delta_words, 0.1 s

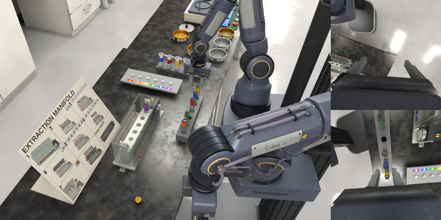R 142 950 1094, 0 100 0, -95 0 33, 34. L 82 683 352, 0 100 0, -8 0 -100, 110. Base. Camera 1115, 0 71 70, 100 0 0

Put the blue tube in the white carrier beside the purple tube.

R down 14 tipaway 0 L left 1 B500500500
